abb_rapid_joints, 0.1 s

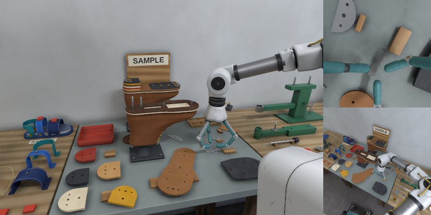R joints 125 40 -124 98 -73 71 64, 562 -150 5, 0 0 -100, -97 24 0, 29, tips 0 -22 166, 18 10 165, -18 10 166. Torso joints 210. Base. Camera -33 283 485, 87 -32 -38, -34 -94 0
MoveAbsJ [125.0,39.8,-124.0,98.1,-73.4,70.6,63.8], vmax, fine, tool0;
g_MoveTo 29.3;
Set_thumb [0.0,-21.7,165.6];
Set_index [18.3,10.4,165.4];
Set_middle [-17.5,10.4,165.5];
Set_torso [209.6];
Set_base [0.0,0.0,0.0];

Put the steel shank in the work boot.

MoveAbsJ [124.9,39.8,-124.0,98.1,-73.4,70.6,63.7], vmax, fine, tool0;
g_MoveTo 35.9;
Set_thumb [0.0,-24.2,166.8];
Set_index [21.2,12.7,167.3];
Set_middle [-20.3,12.2,167.1];
Set_base [0.0,-0.1,0.0];
